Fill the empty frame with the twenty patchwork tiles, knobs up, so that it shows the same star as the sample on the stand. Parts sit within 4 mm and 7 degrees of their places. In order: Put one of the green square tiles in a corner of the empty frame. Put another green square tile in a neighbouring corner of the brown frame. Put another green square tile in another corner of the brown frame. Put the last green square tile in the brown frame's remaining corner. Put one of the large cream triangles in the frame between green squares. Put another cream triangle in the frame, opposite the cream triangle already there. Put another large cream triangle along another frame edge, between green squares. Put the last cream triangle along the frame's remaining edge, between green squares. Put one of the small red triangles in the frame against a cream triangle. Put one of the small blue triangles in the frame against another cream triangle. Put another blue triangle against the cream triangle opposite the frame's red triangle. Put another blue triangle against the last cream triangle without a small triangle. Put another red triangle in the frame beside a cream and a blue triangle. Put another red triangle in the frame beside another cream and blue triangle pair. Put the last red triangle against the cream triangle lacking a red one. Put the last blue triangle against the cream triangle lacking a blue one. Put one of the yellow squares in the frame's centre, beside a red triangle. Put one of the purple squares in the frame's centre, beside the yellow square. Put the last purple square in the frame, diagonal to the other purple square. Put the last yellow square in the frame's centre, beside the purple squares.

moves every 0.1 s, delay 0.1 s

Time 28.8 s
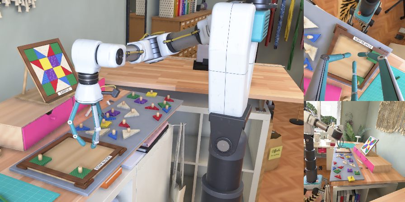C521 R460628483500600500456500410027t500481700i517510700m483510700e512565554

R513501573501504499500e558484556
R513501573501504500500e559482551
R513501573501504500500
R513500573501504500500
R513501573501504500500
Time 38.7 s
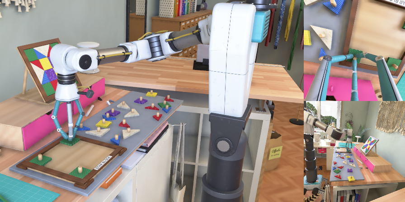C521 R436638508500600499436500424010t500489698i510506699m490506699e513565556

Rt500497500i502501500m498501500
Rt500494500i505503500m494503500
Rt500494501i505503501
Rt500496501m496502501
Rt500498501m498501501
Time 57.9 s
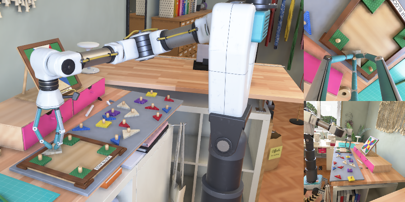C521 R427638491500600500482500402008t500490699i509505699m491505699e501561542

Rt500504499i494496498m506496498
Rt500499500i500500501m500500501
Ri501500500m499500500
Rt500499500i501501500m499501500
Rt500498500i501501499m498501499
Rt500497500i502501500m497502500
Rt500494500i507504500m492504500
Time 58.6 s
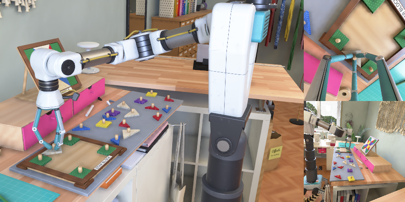C521 R427638491500600500482500402013t500487699i511506699m490506699e501562542

Rt500494501i508505501m491505501
Ri508505501m492505501
Rm495503501
Rt500498500i503502500
Rt500498500i502501500
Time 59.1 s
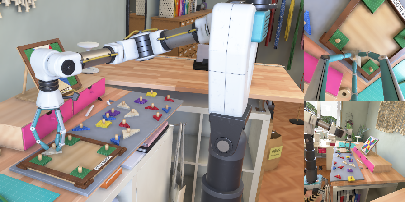C521 R427638491500600500482500402030t500481699i520511699m481511699e501562542

R500499499t500498500i501500500
R500496499t500503499i496498499m503498499
R501488499t500510498i488493497m511494497e503490511
R502477499t500515495i481489493m519489493e503484514
R509472504500499500500t500496501i502501501m498501501
R520475511
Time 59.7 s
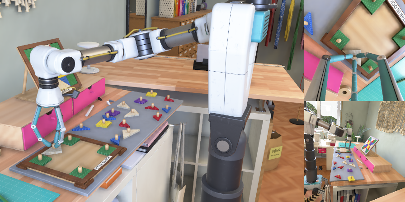C521 R427635491500600500482500402007t500490697i508505696m492505696e501560543

R534484519
R545491526501499500500
R552497531
R556500533501498500500
R557501534
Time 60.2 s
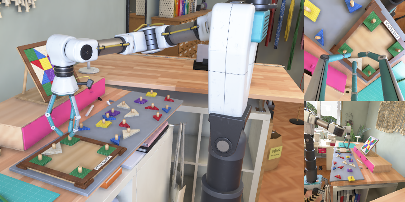C521 R439628499500600500483500401026t500480699i517510699m483510699e509557556

R558501534500498499500
R558501534
R558500533
R558501533500499499500e565490542
R557501533500498499500
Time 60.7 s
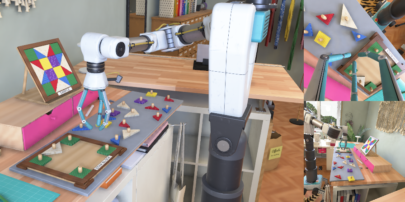C521 R462628513499600500485500401027t500480699i517510699m483510699e529558573

R555501532
R553502530
R544504525
R532507517501499499500
R519508509
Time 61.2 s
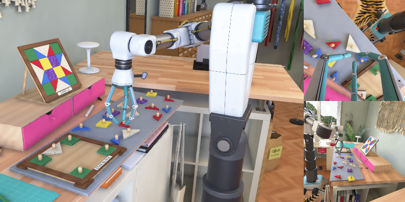C521 R483628526499600499487499401027t500480699i517510699m483510699e551555584

R509507503
R503505499
hold
hold
hold
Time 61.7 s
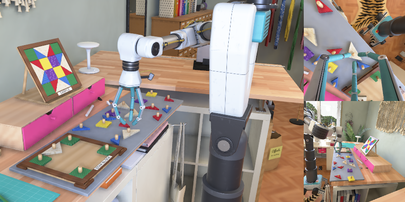C521 R488630529500600500488500401027t500480699i517510699m483510699e556555586

R499508500
R499514501
R499521501
R499523499t500502500i498499500m501499500
R500520498t500504500i494496500m503498500
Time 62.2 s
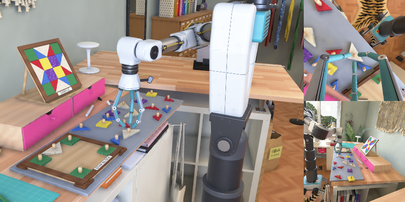C521 R487634530500600500488500401026t500480699i517510699m483510699e556556585

R501516498t500504500i496498500
R501510498t500504500i496498500m503498500
Rt500504500i497498500m503498500
Rt500504500m503498500
Rm503498500
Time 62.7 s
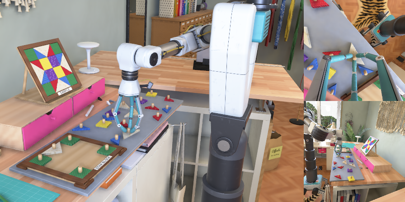C521 R487639530500600500488500401013t500487699i511506699m488507699e557559585

Rt500504498i494497498m506497498
Rt500510496i486492495m513493495
Rt500514495i481489492m518490492
Rt500514495i480489491m520489491
Ri481490491
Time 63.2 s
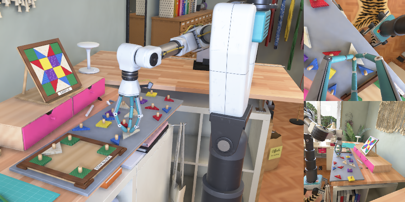C521 R487639530500600500488500401007t500491698i508504699m490505699e557559585

R500497497t500513495i482490492m518490492
R500491497t500512495
R500480496i483491492
R499471493
R495471482500498499500t500513495i481489491m520489491
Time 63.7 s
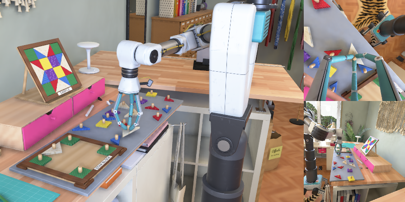C521 R487635530500600500488500401007t500491698i508505699m490505698e557558585

R490477470500496499500t500514495i480488490m521488490e482489498
R484487456500495499500e469496491
R480494446500494499500
R478499440500493499500
R477500438500493500500
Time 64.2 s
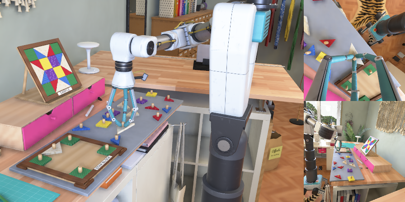C521 R482628516500600500493500400007t500491698i508504698m490505698e544556581

R477501437500493500500
R477501437500493500500
R477501437500492500500
R477502437500492501500i479489490
R478503440500493501500
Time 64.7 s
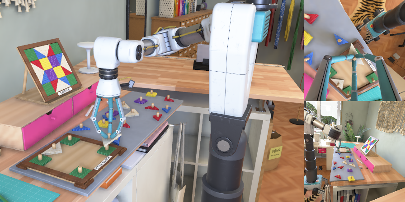C521 R472628493501600500503500400007t500491698i508504698m490505698e522561567

R481506446500494501500
R486512459500495500500
R491517472
R496517485
R498514493
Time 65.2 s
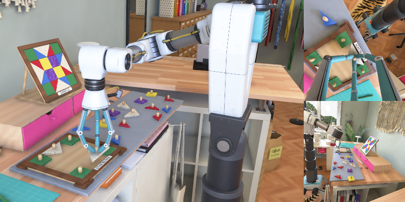C521 R466631475501600500511500401007t500491698i508504698m490505698e508564551

R500509497
hold
hold
R501502498
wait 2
R501503498500498500500
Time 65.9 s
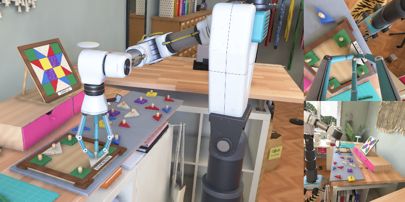C521 R465634475500600500511500401007t500491698i508504698m490505698e508566550

R501505498500496500500
R501508499
R501509499
R501509499
R502508498
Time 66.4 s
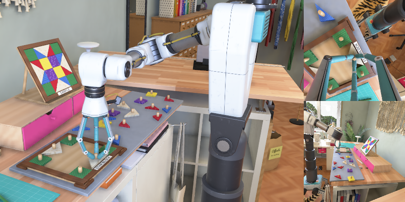C521 R466636475500600500514500401007t500491698i508504698m490505698e509567550

R502506498
R502505498
R502504498
hold
hold
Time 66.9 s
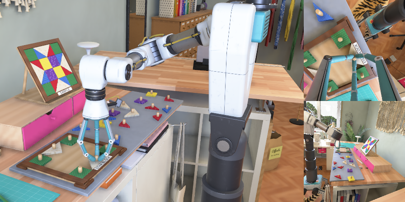C521 R466638475500600500514500401007t500491698i508504698m490505698e509568550

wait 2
Rt500510497i484491493m517491493
Rt500503499i494497498m506497498
Rt500499500i501500500m499500500
Ri501501500m499501500
Rt500499500i502501500m499501500
R500501498t500498500i502501500m499501500
Rt500494500i506504500m496503500
Rt500493500i506504500m495503500
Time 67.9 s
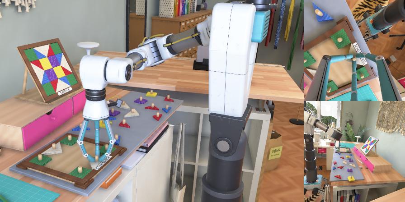C521 R466638474500600500514500401014t500487698i511506699m487507699e510568550

Rt500495501i505503501m497502501
hold
Rt500499501
R499501498m500501500
hold
R498497498
R499492498
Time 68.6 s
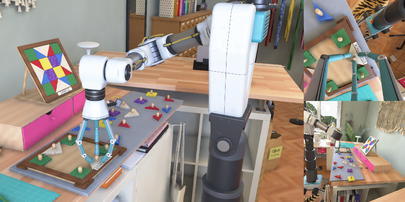C521 R466638474500600500514500401026t500480700i517510700m483510700e509568550

R500482500e506484518
R501475504500501500500
R502475517500503500500
R503480532500506500500
R505489549500509499500
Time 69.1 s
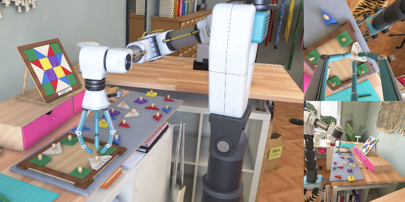C521 R466630477500600500513500401026t500480700i517510700m483510700e509564552

R506495561500510499500
R507499568501511499500
R507500570501512500500
R507500571501512500500
R507501571501513500500
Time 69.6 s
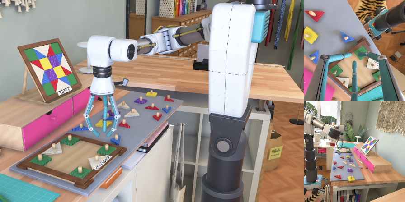C521 R468628502500600500498500400026t500480700i517510700m483510700e523560568

R507501572501513500500
R507501572500513500500e558482534
R507501572500512500500
R507500572501512500500
R507500571501512500500
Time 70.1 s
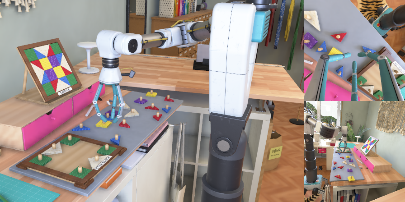C521 R471628531500600499481499402026t500480700i517510700m483510700e543555581

R507501572501512499500
R507501572500512500500
R507501572500513500500
R507500572501513500500
R507500571501513500500
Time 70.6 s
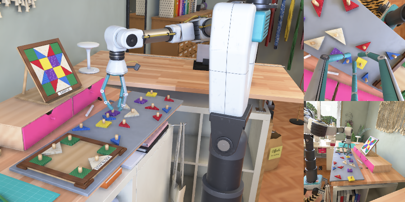C521 R473628561500600499465499406026t500480700i517510700m483510700e559550587

R507500571501512500500e518491505
R507501570501512500500e514491504
R507501568501511500500
R507502561501511500500
R505504546501508500500
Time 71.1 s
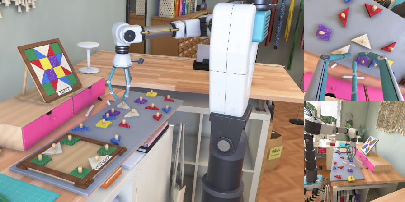C521 R476628589500600500450500413026t500480700i517510700m483510700e568546590

R504506529501506500500
R502506514
R501505505
hold
hold
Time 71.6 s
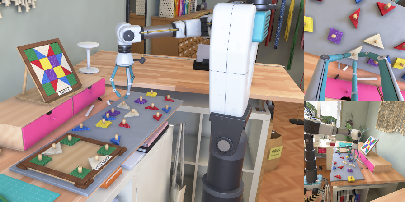C521 R477630600500600500444500417026t500480700i517510700m483510700e570546590

hold
hold
R499507499
R498513500
R498519501
R499521500t500503500i497499500m503498500
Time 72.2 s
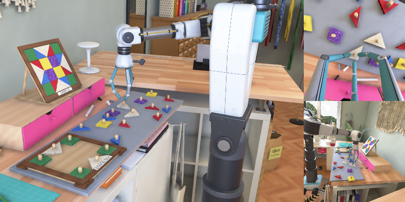C521 R476633600500600500444500417026t500480700i517510700m483510700e569547590

R501519498t500505500i496497500m504497500
R501515497t500505500i496497500m504497500
R501509497t500505500i496497500m505497500
Rt500502499i497498499m503498499
Rt500509497i488494496m512493496
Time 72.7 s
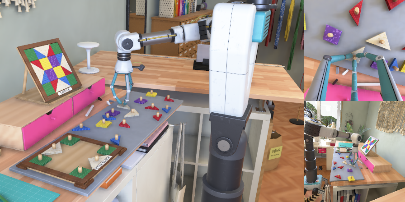C521 R476639601500600500444500417013t500487699i511506700m489506700e568549589

R501501498t500502499i497499499m503498499
Rt500508498i489494496m511494496
Rt500515494i480489491m520489491
Rt500518493i476487489m524487489
Rt500516494i479488490m522488490
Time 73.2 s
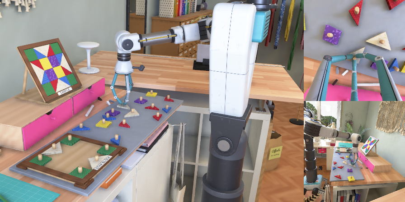C521 R476639601500600500444500417007t500490698i509505699m491505699e568550589

R500499498t500514495m521488490
R500496498i480489491m520488491
R500490498i481489491
R500480496500499500500t500513495m520489491
R500471492
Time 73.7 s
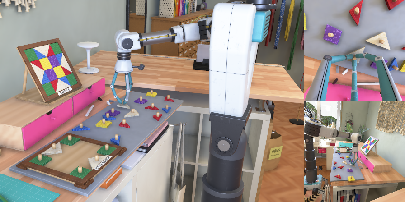C521 R476637601500600500444500417007t500491698i509505699m491505699e568549589

R497471480500496500500
R493476466500493500500e487495499
R490486449500489499500e483498498
R487493437500486499500
R486498430500485499500
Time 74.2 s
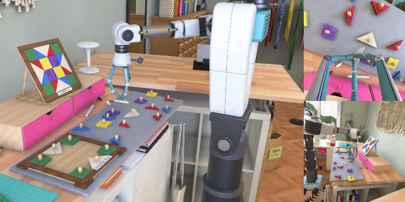C521 R474628590500600500451500413007t500490698i509505698m491505699e568546590

R486500427500484499500
R486501426499484500500
R486501426499484500500
R486501426499484500500
R485500426500484500500e466507488
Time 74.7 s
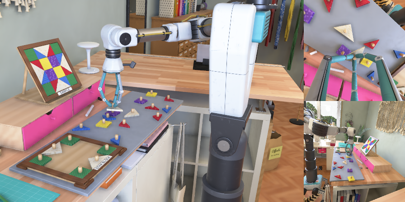C521 R468628562500600500471500404007t500491698i509505698m491505699e557550587

R485500426500484500500e464506486
R485500426500484500500e463506484
R486501426500484500500e464507483
R486501426500484500500
R486501427500484500500
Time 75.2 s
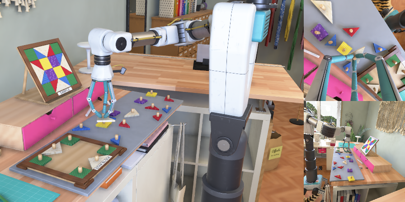C521 R461628534500600500493500400007t500491698i509505698m491505699e540553580

R486501427499484500500
R486503430499485500500
R488506436500486500500
R491512452500490500500
R495517467500493500500
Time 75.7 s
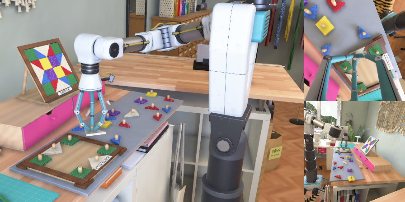C521 R455629507500600500514500401007t500491698i509505698m491505699e522557568

R498517483
R500514492
Ri480490491m521488490
hold
R501502498
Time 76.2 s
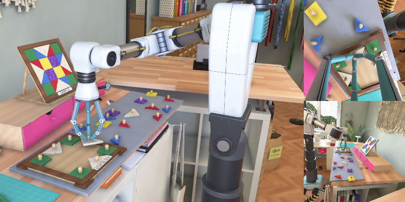C521 R454634502500600500518500402007t500491698i509505698m491505699e518561563

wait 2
R501503498500501500500
R501506498
R501508498501501500500
R501509499
R501509499
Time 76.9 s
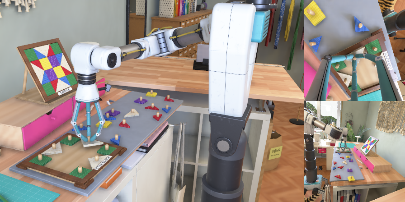C521 R455635501500600499517499402007t500491698i509505698m491505699e518562563

R501508499
R501507499
R502505500
hold
hold
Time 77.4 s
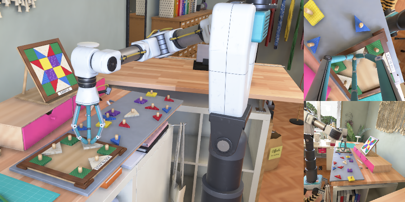C521 R455638502500600500517500401007t500491698i509505698m491505699e519563563

R501503499
hold
Ri479489491m522488490
hold
R501500499500500500500
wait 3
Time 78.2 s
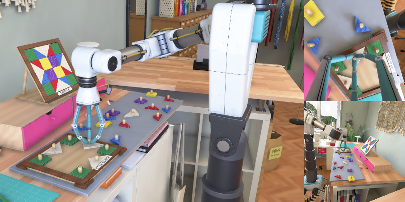C521 R455638502500600500517500401007t500491698i509505698m491505699e519563563

Rt500511496i482491492m519490491
R501502498t500505499i492496497m508496497
Rt500499500i501500500m499500500
R501503498t500499500i501501500m499500500
Rt500498500i501501500m499501500
Rt500498500i502501500m499501500
Rt500496500i504502500m496502500
Rt500494500i505503500m493504500
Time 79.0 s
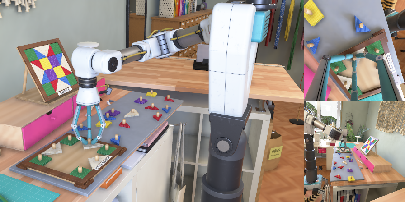C521 R455638502500600500517500401013t500487698i511507699m489506699e519563563

Rt500495501i505503501m493505501
Rt500497501m494504501
Rt500498501
R500501498i502501500
R499501497i503502500
R499498497
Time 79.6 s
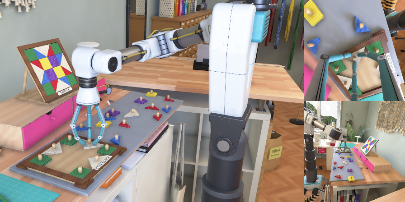C521 R455638502500600500517500401027t500481699i516509699m481511699e519563563

R499494498i500500501
R501484500500501499500i499499500m501499500
R503475502500502499500m502498500
R507473513500506500500
R513478526500510500500
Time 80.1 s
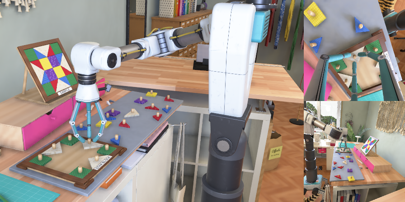C521 R455634502500600500516500401028t500480700i517510699m481511700e519561564

R521487543501516500500m501500500
R527494557501520500500
R531498564500523499500
R532500568500525499500
R532500568500525499500e568485536
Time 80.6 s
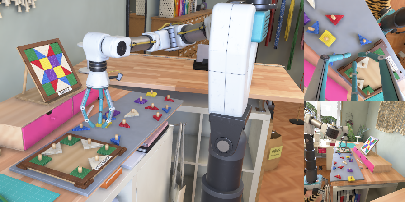C521 R462628519500600500496500400027t500480700i517510699m483510700e532558575

R533501568501525499500
R532500568501525500500
R533500568501526500500
R533500569501526500500
R532500569500525500500
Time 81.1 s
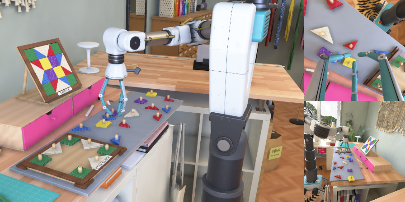C521 R475628547500600500462500408027t500480700i517510699m483510700e556553586

R531502565500524499500
R529502560500522499500
R523504547501518499500
R516507532501512500500
R508507516501507500500
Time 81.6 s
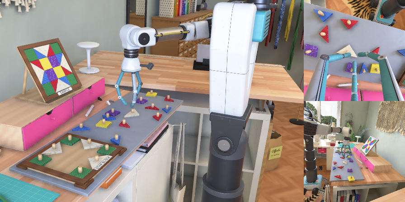C521 R487628573500600499435500424027t500480700i517510699m483510700e577547590

R503506506
hold
hold
hold
hold
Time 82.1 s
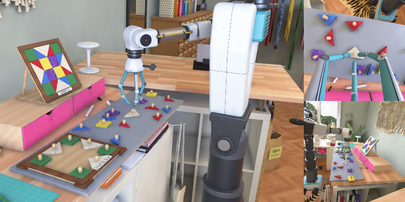C521 R489630577500600500430500429027t500480700i517510699m483510700e580547590

hold
hold
R501500497
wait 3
R499507498
R498514499
R498520499e493505499
R499522498t500503500i498499500m503498500e494505499
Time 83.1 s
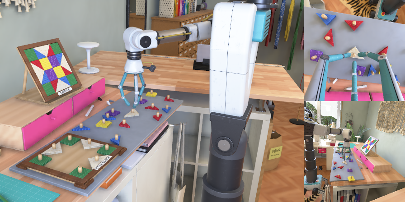C521 R488633578500600500430500429027t500480700i517510699m483510700e579548590

R500519498t500505500i496498500m504497500
R500515498t500505500m505497500
Rt500505500i496498500m505497500
Rt500504500i496498500m504498500
R501502497t500501500i500500501m501500500
